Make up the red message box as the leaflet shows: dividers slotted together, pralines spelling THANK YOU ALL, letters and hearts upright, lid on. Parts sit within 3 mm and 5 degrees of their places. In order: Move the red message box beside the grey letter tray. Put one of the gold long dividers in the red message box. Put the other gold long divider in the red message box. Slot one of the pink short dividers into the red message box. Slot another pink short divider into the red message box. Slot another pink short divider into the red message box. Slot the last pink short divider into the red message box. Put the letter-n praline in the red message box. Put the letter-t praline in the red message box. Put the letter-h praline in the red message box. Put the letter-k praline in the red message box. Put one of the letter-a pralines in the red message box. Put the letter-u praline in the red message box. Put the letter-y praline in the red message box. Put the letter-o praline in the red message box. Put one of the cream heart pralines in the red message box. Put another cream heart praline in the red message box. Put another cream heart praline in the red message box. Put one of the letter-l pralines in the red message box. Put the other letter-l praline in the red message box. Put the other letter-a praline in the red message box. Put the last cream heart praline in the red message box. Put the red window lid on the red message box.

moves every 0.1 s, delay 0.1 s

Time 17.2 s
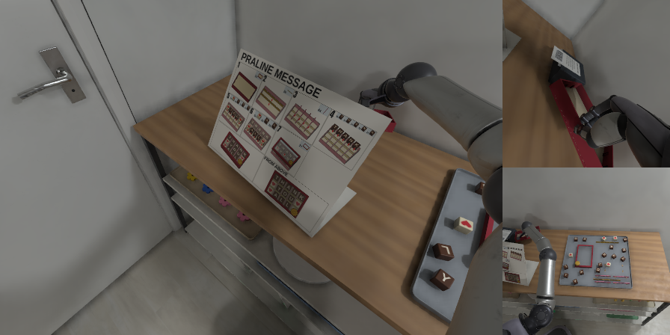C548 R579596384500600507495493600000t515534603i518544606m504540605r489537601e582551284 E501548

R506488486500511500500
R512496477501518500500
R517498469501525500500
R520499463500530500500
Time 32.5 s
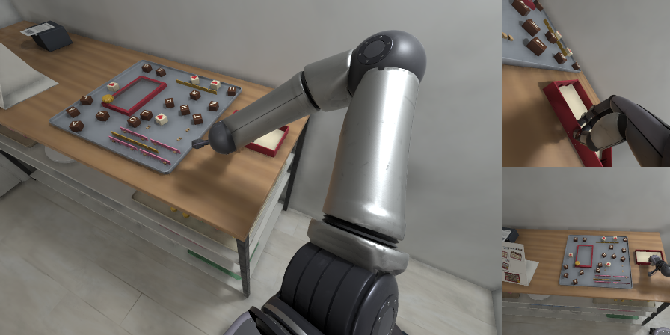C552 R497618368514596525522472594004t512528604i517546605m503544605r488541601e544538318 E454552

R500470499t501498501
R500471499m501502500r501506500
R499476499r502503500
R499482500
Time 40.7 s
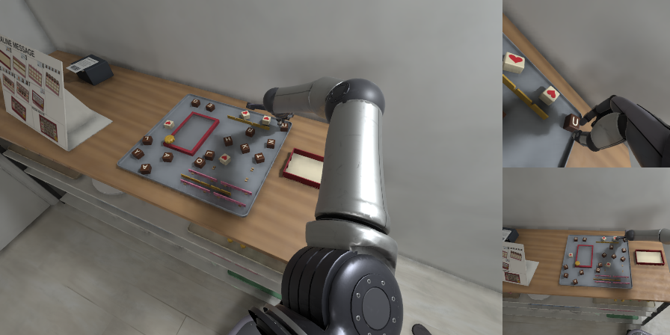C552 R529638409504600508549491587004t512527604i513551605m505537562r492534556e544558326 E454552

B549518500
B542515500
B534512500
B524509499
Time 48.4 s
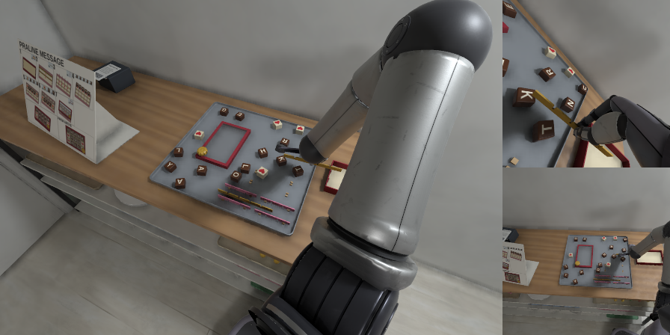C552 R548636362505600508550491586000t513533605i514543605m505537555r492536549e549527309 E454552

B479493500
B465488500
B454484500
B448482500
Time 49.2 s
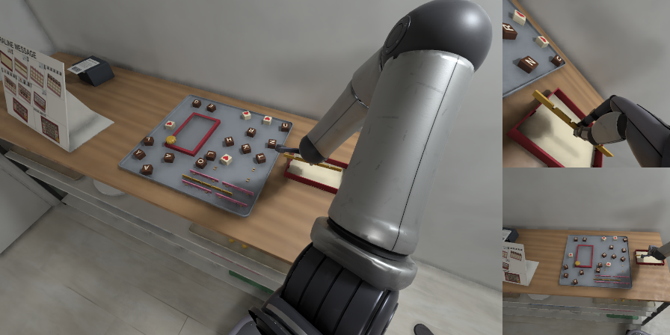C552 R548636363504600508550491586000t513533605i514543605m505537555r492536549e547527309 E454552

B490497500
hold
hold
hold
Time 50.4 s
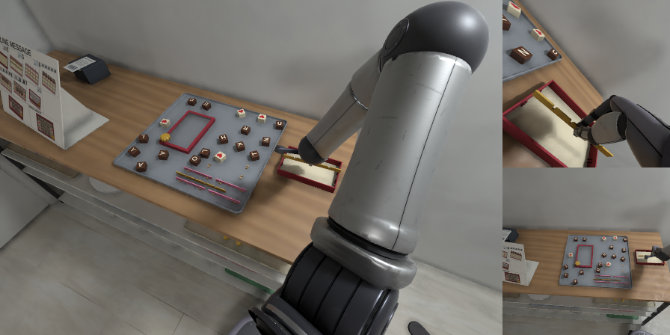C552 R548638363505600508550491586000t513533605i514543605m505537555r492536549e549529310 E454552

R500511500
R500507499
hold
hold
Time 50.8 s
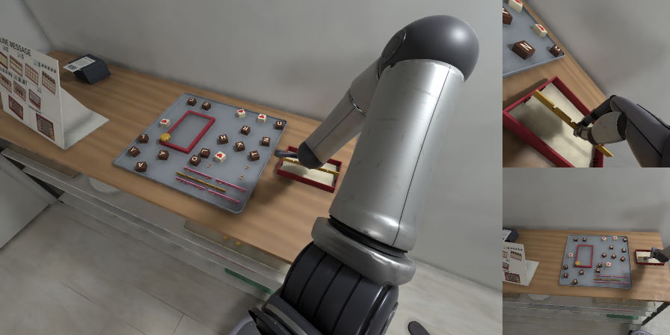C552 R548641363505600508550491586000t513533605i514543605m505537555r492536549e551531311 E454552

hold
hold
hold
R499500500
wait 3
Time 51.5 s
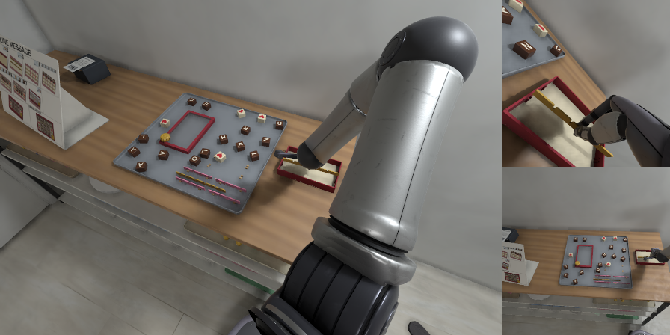C552 R548641363505600508550491586000t513533605i514543605m505537555r492536549e551532312 E454552

Rr500499499
Rt501507498i500496499
hold
Rr500499500
hold
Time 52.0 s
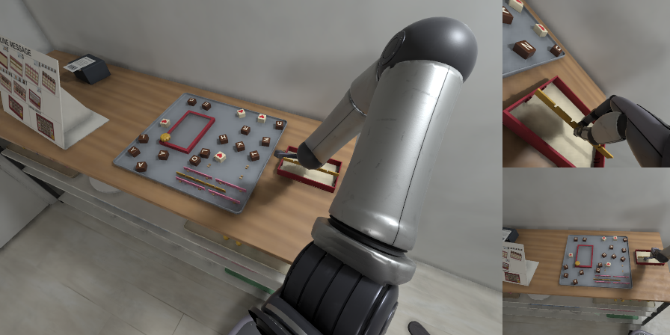C552 R548641363505600508550491586000t513533605i514544606m505537555r492535548e551532312 E454552

Ri501495498
hold
hold
hold
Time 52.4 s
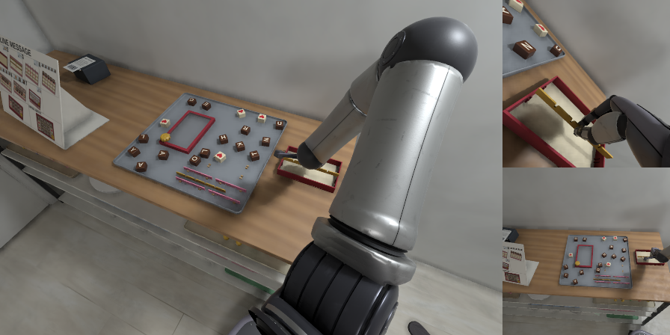C552 R548641363505600508550491586000t513534605i514545606m505537555r492534548e551532312 E454552

R498500499500500502500
R497501499499501503500
R498502499499501503500
R499503499
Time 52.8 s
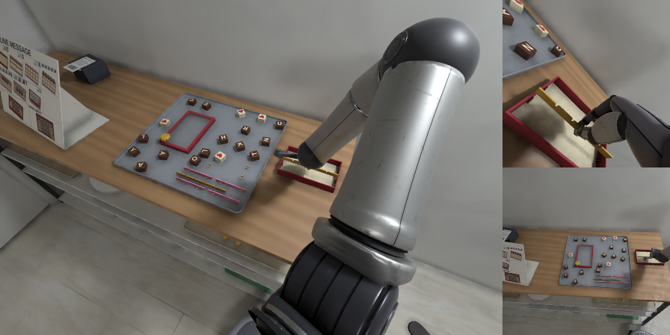C552 R547642363502600507551493586000t513534605i514545606m505537555r492534548e551532312 E454552

R500503499
R501503499
R501503499
R500504499
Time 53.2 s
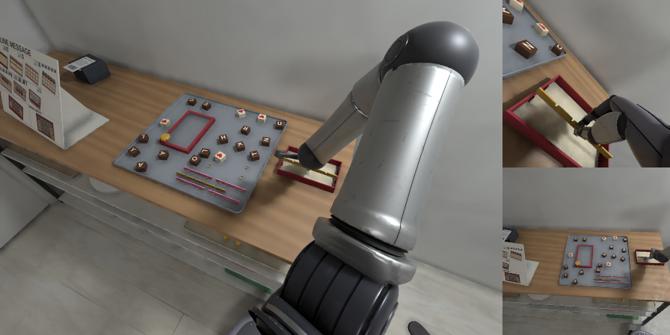C552 R548643363501600507551494586000t513534605i514545606m505537555r492534548e552533312 E454552

R499504499500500499500
R498503500499500498500
hold
hold
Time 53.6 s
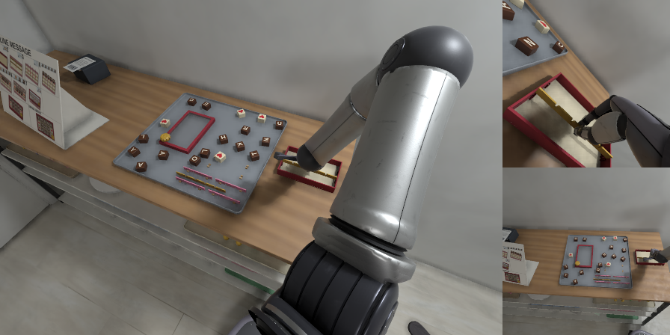C552 R548645363503600506551494586000t513534605i514545606m505537555r492534548e552534313 E454552

hold
hold
R500499499499500499500
hold
R500500499499500499500
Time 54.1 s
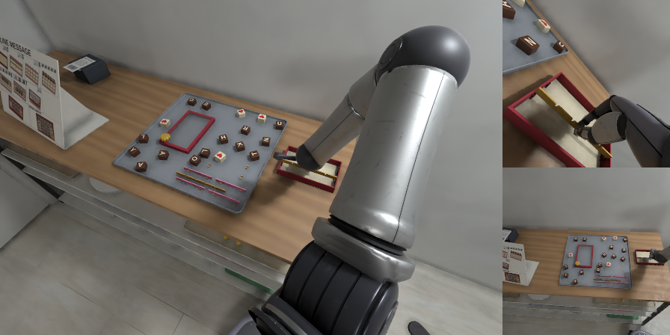C552 R548645363503600505551494586000t513534605i514545606m505537555r492534548e551534313 E454552

R499501499
R500502499
R500502500
R500503500
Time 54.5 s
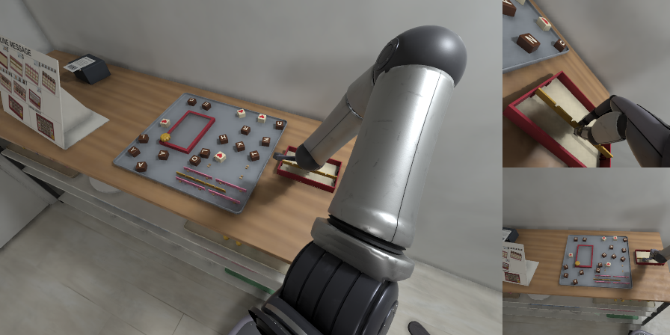C552 R548645362504600504551494586000t513534605i514545606m505537555r492534548e551535314 E454552

R499504499
R499505499
R499505499
R500505499
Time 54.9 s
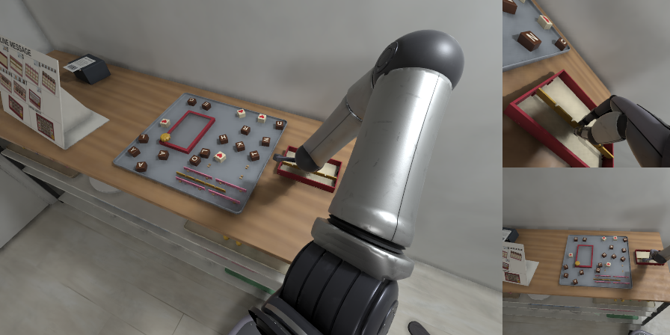C552 R548647362504600504551494586000t513534605i514545606m505537555r492534548e552537314 E454552

R500504499
R500504499
R499503500
R499502500
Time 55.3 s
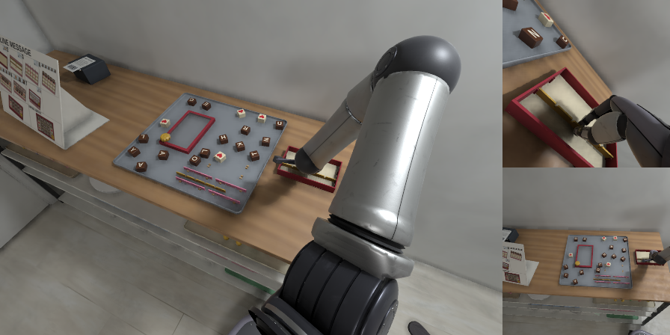C552 R548649362504600504551494586000t513534605i514545606m505537555r492534548e552538315 E454552

hold
hold
Rt501503499i501497499
R499499499t500499500i500499500
Rt500498500i500501500
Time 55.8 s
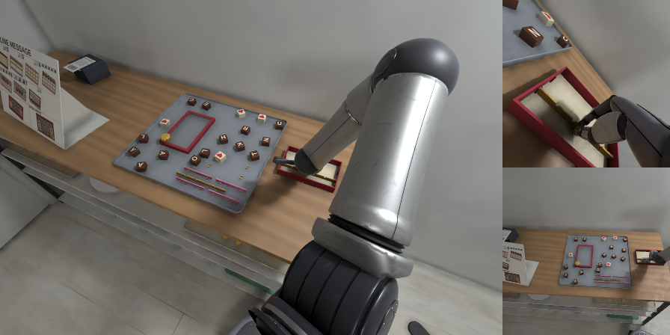C552 R548649363504600504551494586000t512534605i514545606m505537555r492534548e553539315 E454552

Rt500497500i499503500
R500495500t500496500i499504500
R499488499t500495500i499506500m500500502r500500502
R498478499i499504500m500500504r500500504
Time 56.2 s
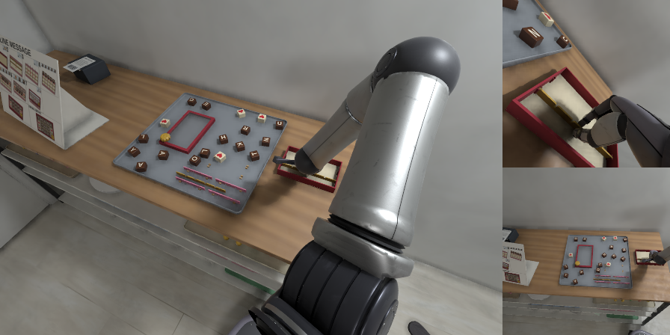C552 R548648362504600504551494586000t512530605i513548606m505537555r492534548e552538315 E454552

R496471498r500499505
R489473498m500501503r500500505
R480480497m500500502e482483495
R465489496m500500502
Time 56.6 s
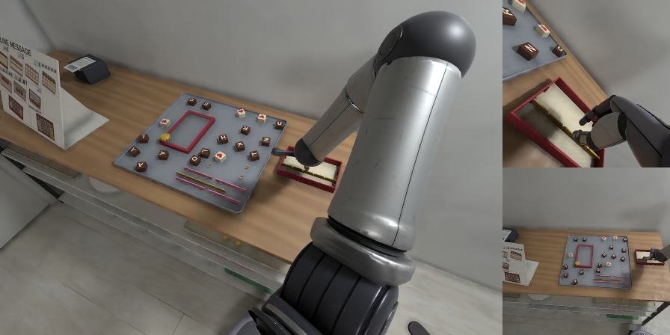C552 R545639362504600505551494586005t512527605i513551606m505537559r492534554e549530312 E454552

R453495495m500500502r500500501
R444498494501500500500
R440499492m500500501
R438500492m500500501
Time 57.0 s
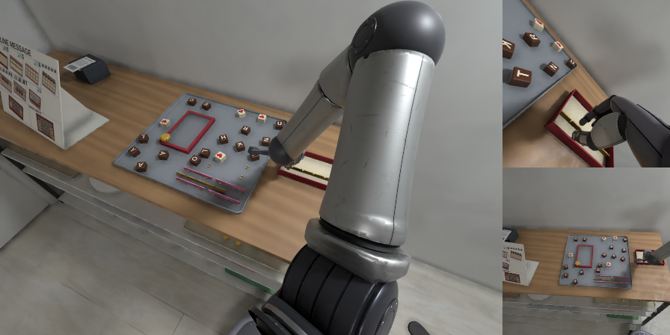C552 R529637361504600505551493586005t512527605i513551606m506537561r492534555e541529313 E454552

R437500492
R437499493501499500500
R438499493
R438499492t500501500
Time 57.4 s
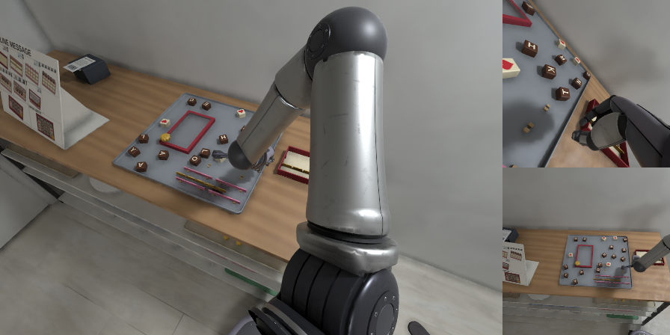C552 R506638358505600506550492586005t512527605i513551606m506537562r492534555e529531317 E454552

R438499492
R438500492
R439500492501500500500
R443500492
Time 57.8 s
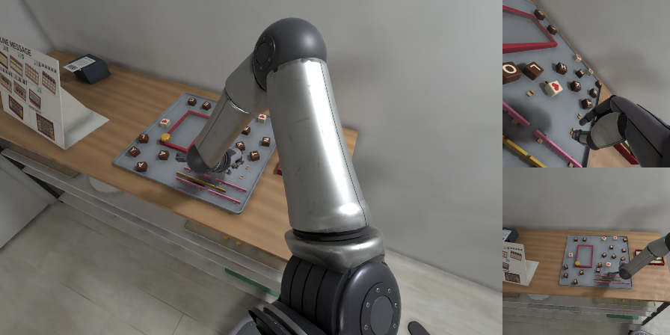C552 R484638356505600506550492586004t512528605i513551606m506537562r492534555e513534318 E454552

R450500493
R460505494e475514498
R471510495500499501500
R481512497
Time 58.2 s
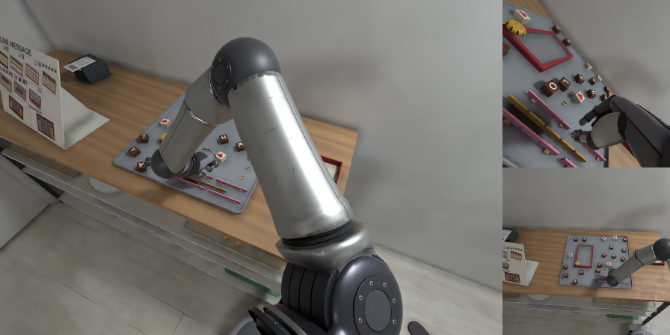C552 R467639354505600507550491586004t512528605i513551606m506537562r492534555e500539316 E454552

R488510498
R492506498
R496503498501500500500
R498501499
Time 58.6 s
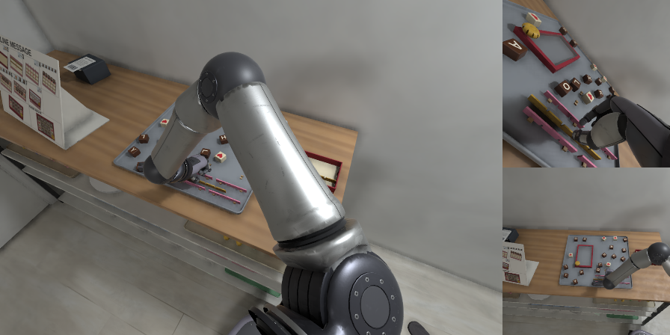C552 R462643353505600507550491586004t512528605i513551606m506537562r492534555e495544316 E454552

hold
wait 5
R501499499
hold
hold
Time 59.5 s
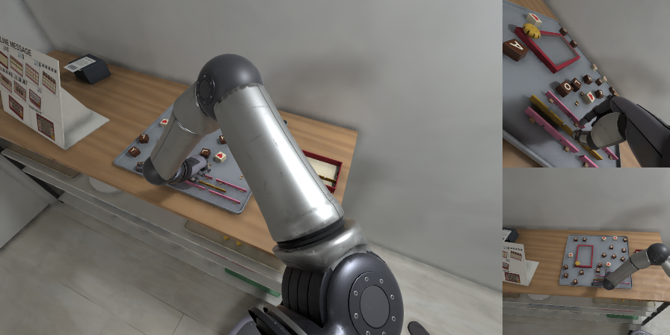C552 R462643353505600508550491586004t512528605i513551606m506537562r492534555e495544316 E454552

hold
Rt500501500i500498500
R500500498
hold
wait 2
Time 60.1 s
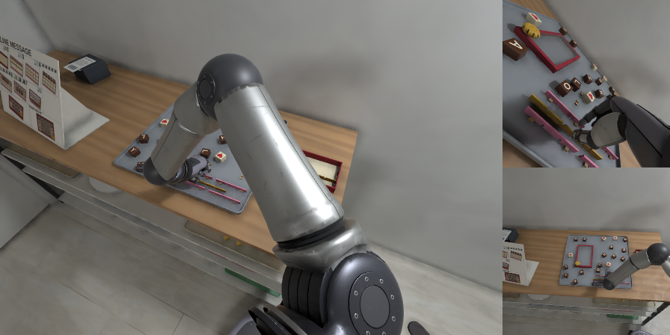C552 R462643353505600508550491586002t512529605i513550606m506537562r492534555e495544316 E454552

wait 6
R499506500
R499512501
R500514501
R500510500
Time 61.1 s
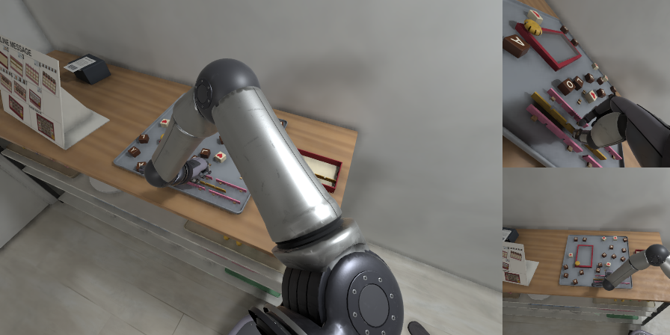C552 R462646354505600508550491586002t512529605i513550606m506537562r492534555e494545316 E454552

R500505499
hold
hold
hold
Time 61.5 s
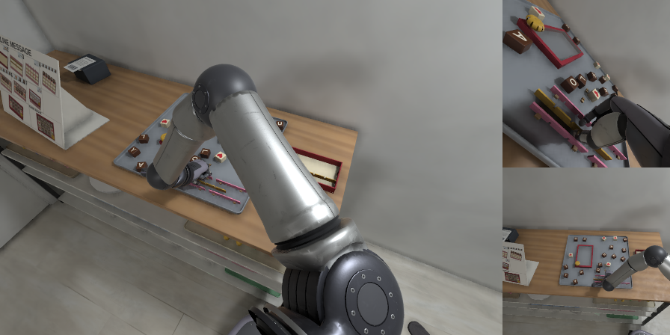C552 R462648354505600508550491586002t512529605i513550606m506537562r492534555e493547317 E454552

R500500498t500506500i501493500
hold
R499500498t500506499i501493499
R499500498
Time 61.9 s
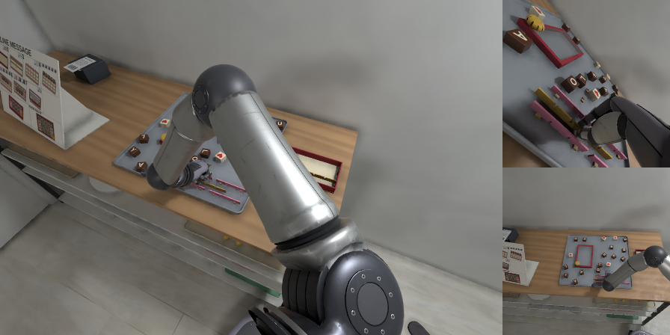C552 R462649353505600508550491586000t512533605i514545606m506537562r492534555e492548317 E454552

Rt501507497i501492497m500499498r500500498
Rm500500497
R500498499t501509497i501492497r500500497
R500496499m500500497
